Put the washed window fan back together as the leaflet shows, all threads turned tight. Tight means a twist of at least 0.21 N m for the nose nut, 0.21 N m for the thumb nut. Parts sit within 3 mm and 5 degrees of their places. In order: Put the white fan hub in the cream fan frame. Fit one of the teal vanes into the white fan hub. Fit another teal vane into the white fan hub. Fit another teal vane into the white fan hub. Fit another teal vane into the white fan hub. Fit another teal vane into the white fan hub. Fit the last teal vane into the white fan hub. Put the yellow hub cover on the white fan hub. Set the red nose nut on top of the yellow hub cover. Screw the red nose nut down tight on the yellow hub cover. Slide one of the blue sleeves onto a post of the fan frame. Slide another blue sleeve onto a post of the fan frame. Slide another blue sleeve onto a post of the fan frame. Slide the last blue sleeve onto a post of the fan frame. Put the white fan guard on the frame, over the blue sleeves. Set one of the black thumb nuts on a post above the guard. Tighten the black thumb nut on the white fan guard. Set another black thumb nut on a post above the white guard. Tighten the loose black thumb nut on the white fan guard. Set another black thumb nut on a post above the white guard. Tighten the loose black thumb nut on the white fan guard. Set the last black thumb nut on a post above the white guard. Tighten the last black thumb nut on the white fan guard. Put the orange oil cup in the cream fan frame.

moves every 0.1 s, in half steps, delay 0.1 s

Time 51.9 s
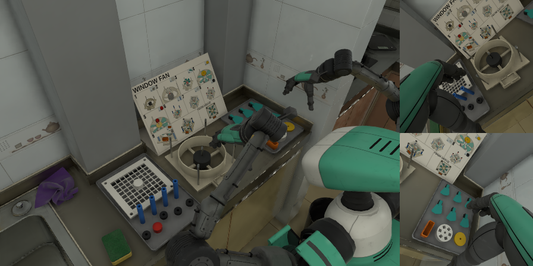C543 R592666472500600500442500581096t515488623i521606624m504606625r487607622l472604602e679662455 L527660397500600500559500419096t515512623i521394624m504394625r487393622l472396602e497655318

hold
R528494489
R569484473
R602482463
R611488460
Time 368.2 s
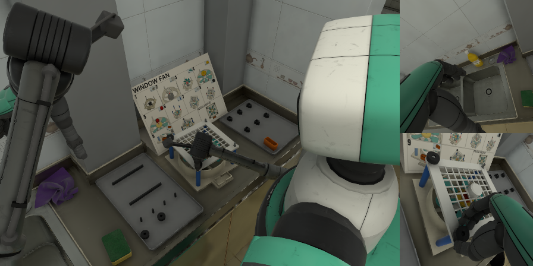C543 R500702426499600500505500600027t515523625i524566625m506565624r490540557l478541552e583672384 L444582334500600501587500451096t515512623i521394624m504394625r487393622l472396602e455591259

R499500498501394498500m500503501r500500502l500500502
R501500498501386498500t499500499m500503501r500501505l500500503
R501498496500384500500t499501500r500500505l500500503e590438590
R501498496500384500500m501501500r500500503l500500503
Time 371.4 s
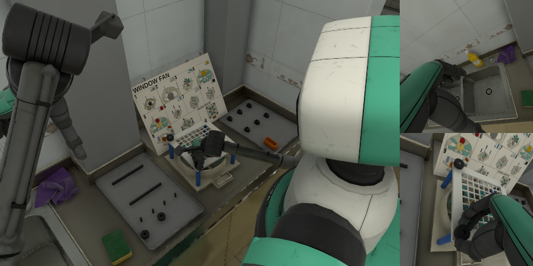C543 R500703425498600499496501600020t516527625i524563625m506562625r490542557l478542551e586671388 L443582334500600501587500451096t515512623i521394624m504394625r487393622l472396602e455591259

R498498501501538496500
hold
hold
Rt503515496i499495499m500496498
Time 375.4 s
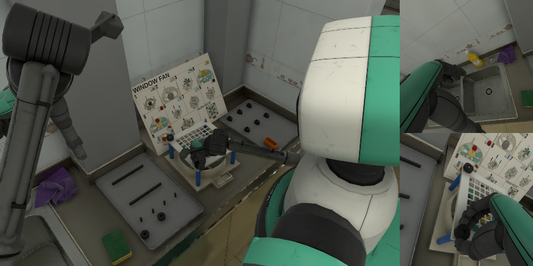C543 R501703425499600499480501598021t516527625i524564625m506563624r490542557l479541551e591670390 L443582334500600501587500451096t515512623i521394624m504394625r487393622l472396602e455591259

R499498502501574498500t500505499i500499500m500499500
R499498502501530498500t500501500i500501500m500501500r501499500l500499500
Rt501500500i500502500m500502500l500499500
R501498502499498498500t501500500i500503500m500503500
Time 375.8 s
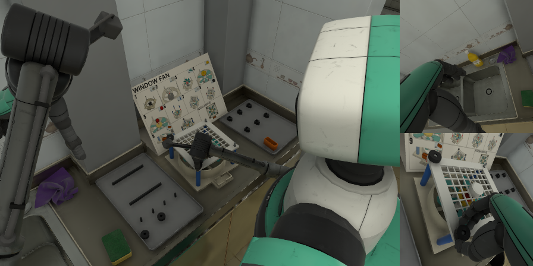C543 R500703425499600500513500599023t514525625i524564625m506564625r490541557l478540551e581672385 L443583334500600501587500451096t515512623i521394624m504394625r487393622l472396602e455591259

R500498500502460499500t501499500i500504500m500504500
R498498501502416499500e585480552
R501500498502392499500i500501500m500501500
R501498498500386500500
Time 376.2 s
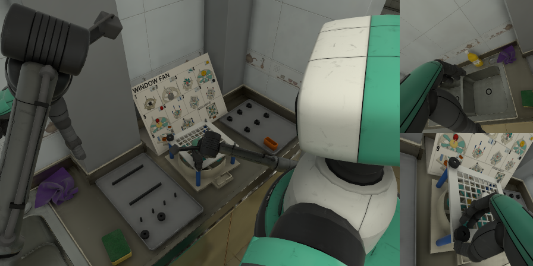C543 R500703426500600500474500597029t515523625i524568625m506568624r491541557l478540551e589670390 L443583334500600501587500451096t515512623i521394624m504394625r487393622l472396602e455591259

R501498498500384500500
R499498496501384502500m500501500r500499502l501500502e568414603
R498500494501384502500i500501501r499499506l501499505
R499500496500386500500m500501501
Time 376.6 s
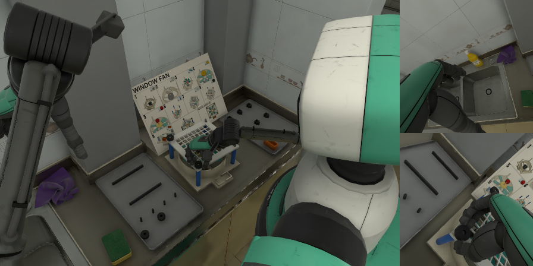C543 R500703425500600500411500546029t515524625i524568625m506568625r491540558l478540552e606657408 L444582334500600501587500451096t515512623i521394624m504394625r487393622l472396602e455591259

R500498500500394500500i500501500e492412584
R501498504501402502500r500500502l500500502
R501500504501404502500r500500502l500500502
R501500504498400501500r500500502
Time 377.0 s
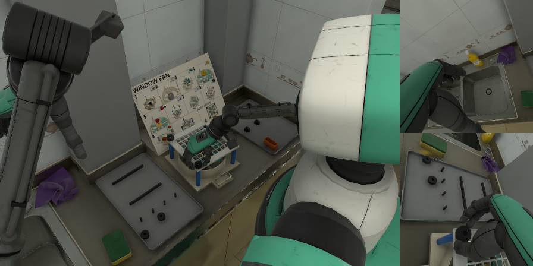C543 R501703425500600501407501464030t515524625i524569625m506569626r490540563l479539557e604638427 L443582334500600501587500451096t515512623i521394624m504394625r487393622l472396602e455591259

R499498502498394501500t500506500i500496501m500495500r500501503l500500502
R498498501499390502500t500507500
R498498499501404502500t500507500i500495500m500494500
R499498498500446500500t499501499i500492499m500499499
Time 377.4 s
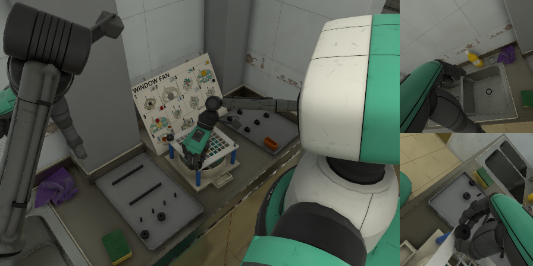C543 R500703426499600501456500410022t516527625i524565626m506565626r490541566l478539559e588643428 L443583334500600501587500451096t515512623i521394624m504394625r487393622l472396602e455591259

Rt499504499i500497499m500498499
Rt499510497i499496498m500497498r500500499
R500500500500518500500t500516496i499494498m500494498r500500497l501500497
R500500500499560498500t501519495i499492498m500493498
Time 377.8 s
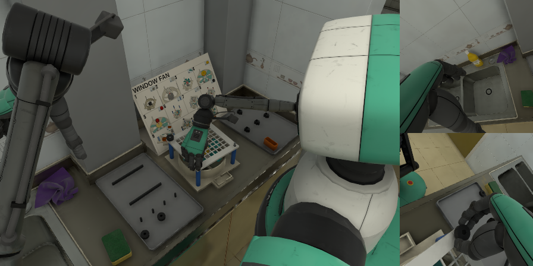C543 R500703425499600500461500408021t516527625i524564625m506564625r490541566l478539559e586643428 L443583334500600501587500451096t515512623i521394624m504394625r487393622l472396602e455591259

R499498498498594499500m500493498r500500497
R499498498498606501500t502517495r500500497l501501498
R499498496498608501500i498493498l501501498e575488486
R499496496499606502500t503517495r500500497l500500498e561532452
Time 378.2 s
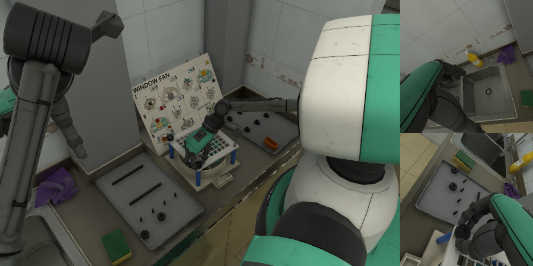C543 R501703426501600500408501460019t514529625i524563626m506564625r490540561l479540555e603639427 L444582334500600501587500451096t515512623i521394624m504394625r487393622l472396602e455591259

R499496496498606501500l500500498e545566426
R500496500500610500500t505517495r500501497l500500498
R499496502500614500500
R499496502502614499500r500501498l500501498
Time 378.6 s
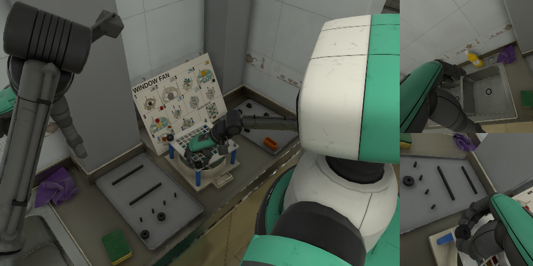C543 R501703425500600499404500527020t514529625i524563626m506564625r490541559l479540553e609650415 L443582334500600501587500451096t515512623i521394624m504394625r487393622l472396602e455591259

R499496502502614499500
R499498502499616498500r500501498
R499498504499616498500
R501498504499614498500e392540426
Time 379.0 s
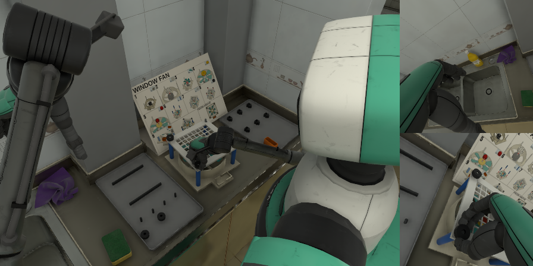C543 R500703425499600499465500594020t516528625i524563626m506563625r490542556l479541551e594670388 L444582334500600501587500451096t515512623i521394624m504394625r487393622l472396602e455591259

R501498502499604498500e400520467
R498498501501564496500
hold
R501498502499504498500
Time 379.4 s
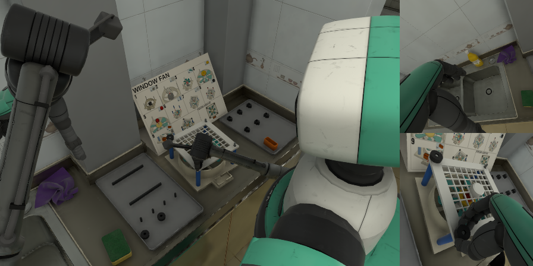C543 R500703425499600500512500599020t516528625i524563625m506563625r490542556l479541551e581672384 L443583334500600501587500451096t515512623i521394624m504394625r487393622l472396602e455591259

hold
Rt502513497i499495499m500496499l500501500
Rt500504500i500499500m500499500l500501500
Rt500499500i500501500m500501500l500499500
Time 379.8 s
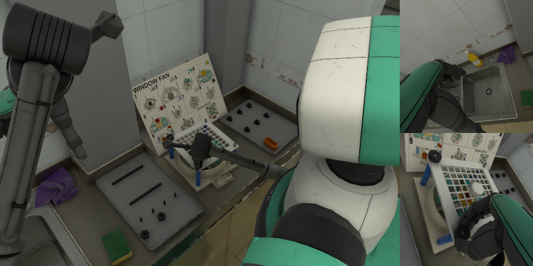C543 R500703425499600500513500599021t516527625i524563626m506563625r490542556l478542551e581672384 L443582334500600501587500451096t515512623i521394624m504394625r487393622l472396602e455591259

R501498502499502498500t500499500m500501500l500499500
R501500502499492498500t500499500i500502500m500502500
R500500500500450500500t500499500i500503500m500503500e552490533
R500498500502408499500t500498499i500505500m500505500r500499502l501500502
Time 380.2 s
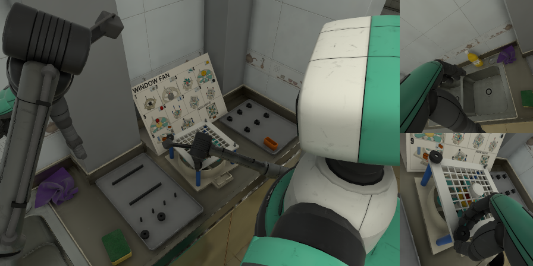C543 R500703426499600500499500600026t516524625i524565626m506565625r490542556l478541551e584672386 L443583334500600501587500451096t515512623i521394624m504394625r487393622l472396602e455591259

R501498498502390499500r500499504l501499503
R501498498500386500500
R501500496501384502500t499501500r500499506l500499505e585428596
R499500496501384502500
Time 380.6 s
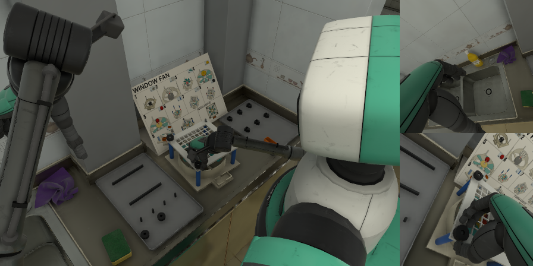C543 R500703426500600501427500568031t515523624i524569626m506569625r491541561l479539555e604661403 L444582334500600501587500451096t515512623i521394624m504394625r487393622l472396602e455591259

R498500494500384500500r500499504
R499498496498388501500t500501500l500500502
R500498500498396501500r500500502
R501498504499402502500
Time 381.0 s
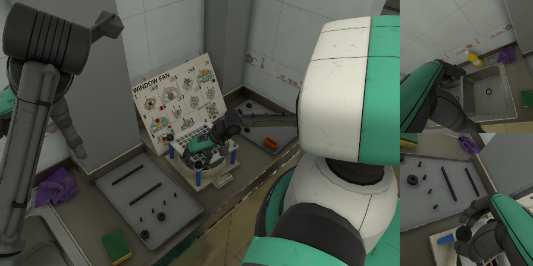C543 R500703425501600501400501503030t515524625i524569626m506569625r491540565l478539558e608646420 L443582334500600501587500451096t515512623i521394624m504394625r487393622l472396602e455591259

R501500504501404502500l501500501
R501500502501400502500
R500500500498394501500t500506500i500494500m500495500
R498500499498390501500
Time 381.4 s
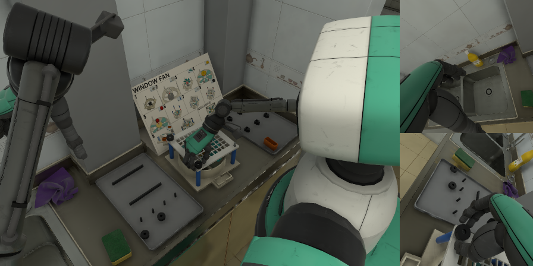C543 R501703426500600501429501429028t515525625i524568626m506568626r491540566l479539559e596641428 L444582334500600501587500451096t515512623i521394624m504394625r487393622l472396602e455591259

R498498499498412501500t500506500i500494500m500494500
R499498498500454500500t500502499i500498499m500499499
Rt499507498i499496499m500497499r499500499l500500499
Rt499513496i499494498m500496498r500500497l500500497
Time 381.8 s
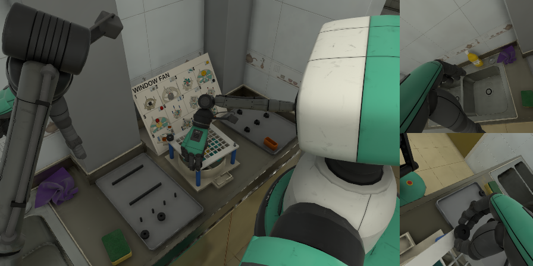C543 R500703426499600500463500407022t516527625i524564626m506565625r490540566l479539559e586643429 L443583334500600501587500451096t515512623i521394624m504394625r487393622l472396602e455591259

R499498498499526498500t500516496i499492498m500494498
R499498498498570499500r500500497l501500497
R499498498498600501500t501516496m500494498r500500497l501501498
R502498499500608500500l501501498
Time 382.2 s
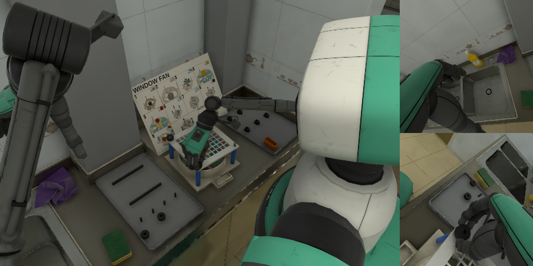C543 R500703426500600500428500431020t514528624i525563625m507564625r490540562l479539556e596641428 L443583334500600501587500451096t515512623i521394624m504394625r487393622l472396602e455591259

R499496496498606501500r500500497l500500498e570496477
R497496497499602502500e556536450
R498498499498604501500t505515496m499493497r500500497l500500498e540560432
R498498501500608500500
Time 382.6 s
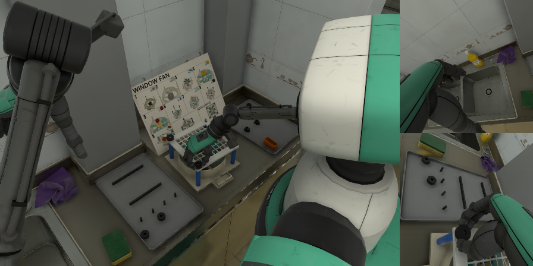C543 R501703425500600500400500490019t512529624i525563625m507564625r491540559l479540554e606642423 L444582334500600501587500451096t515512623i521394624m504394625r487393622l472396602e455591259

R498496501500612500500
R501496502500614500500i498494498r499501499l500501499
R501496504500616500500
R499498504501616498500
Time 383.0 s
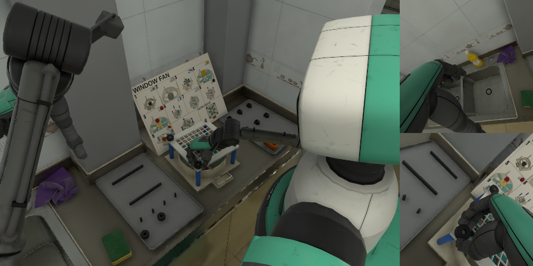C543 R500703425499600499431500573020t515528625i524564626m506564625r490541557l479541552e603663399 L443583334500600501587500451096t515512623i521394624m504394625r487393622l472396602e455591259

R499498504501614498500i498492498r500501499l500501499
R499498504499614498500e391540430
R501498502499600496500i499493498m500496499r500501499e399520457
R501498502501560496500
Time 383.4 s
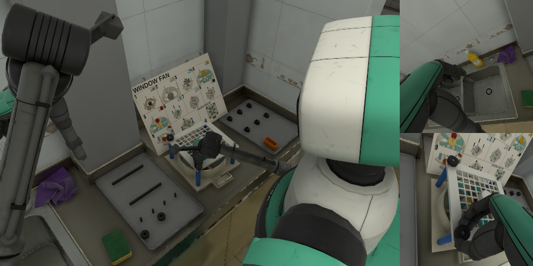C543 R500703425498600500503501600020t516527625i524563626m506562625r490541557l478542551e584672384 L443583333500600501587500451096t515512623i521394624m504394625r487393622l472396602e455591259

hold
R501498502r500502499
hold
Rt502511497i499496499m500497499r500501500
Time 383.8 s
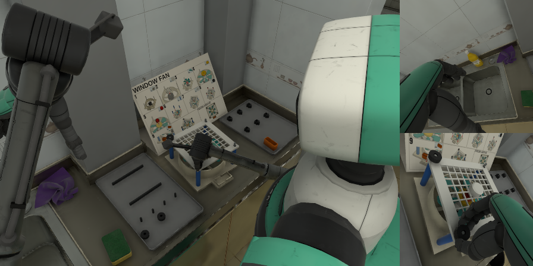C543 R500703425499600500512500599020t515527625i524562625m506563625r490543556l478542551e581672383 L443583334500600501587500451096t515512623i521394624m504394625r487393622l472396602e455591259

Rt500503500i500499500m500499500r500499500
R501498502499502498500t500499500i500501500m500501500
Rt500499500i500502500m500502500r500499500
R502500499499490498500t500499500i500503500m500503500
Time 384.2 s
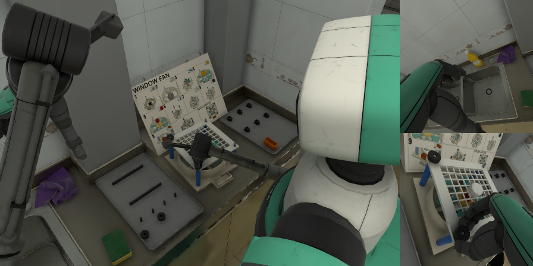C543 R500703425499600501513500599023t514525625i524563626m506563625r490542556l478542551e580672383 L443583334500600501587500451096t515512623i521394624m504394625r487393622l472396602e455591259

R500500500500452500500t500499500i500503500m500503500
R500500500500416500500t500498499i500505500m500504500r500499502l500499501e585482552
R502498499500400500500r500499504l501497503
R501498498500398500500t500500499m500503500l500498505
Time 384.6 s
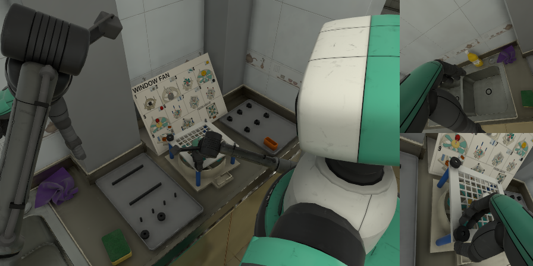C543 R500703426500600500464500593030t515523625i524568626m506568625r490541558l478540552e594669392 L443583334500600501587500451096t515512623i521394624m504394625r487393622l472396602e455591259

R499498496500398500500t500501500r500499506l500499503
R499498496501398502500t500502500l500500502e567430591
R499500496501398502500r500500504l501500502
R499500498500398500500r500500502
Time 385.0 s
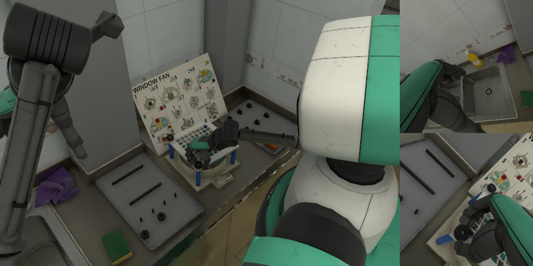C543 R500703425500600501411500545030t515524624i524569626m506570625r490540564l478539556e608655410 L443583334500600501587500451096t515512623i521394624m504394625r487393622l472396602e455591259

R501500498500400500500r500500502l500500502
R501498502501400502500l500500502e486426573
R501500504499402502500
R499500502498404501500l500500502
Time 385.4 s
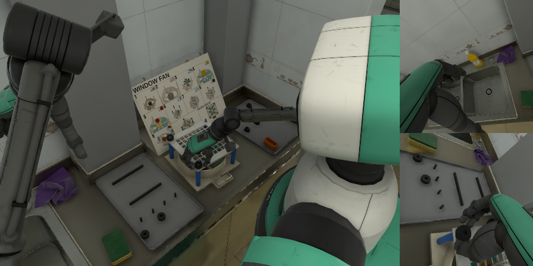C543 R501703425500600501403500474030t515524624i524569626m506570625r490540566l479539559e606640425 L444582334500600501587500451096t515512623i521394624m504394625r487393622l472396602e455591259

R501500502500402500500
R500498500500400500500t500503500i500496500m500497500
R500500500500400500500t500505500i500494500m500495500
R498500499500408500500i500494500
